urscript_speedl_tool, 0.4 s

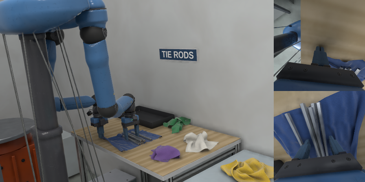R -92 662 1775, 0 100 0, -85 0 -53, 63. L -280 663 1832, 0 100 0, 80 0 60, 2. Base. Camera 1544, -2 22 98, 100 9 0

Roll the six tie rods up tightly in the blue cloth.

speedl(in_tool([-0.003, 0.000, 0.017, 0.00, 0.00, 0.00]), a=5) # right
rq_move(105) # right
speedl(in_tool([0.000, 0.000, 0.000, 0.00, 0.00, 0.00]), a=5) # left
rq_move(245) # left
set_base([0.000, 0.000, 0.000])
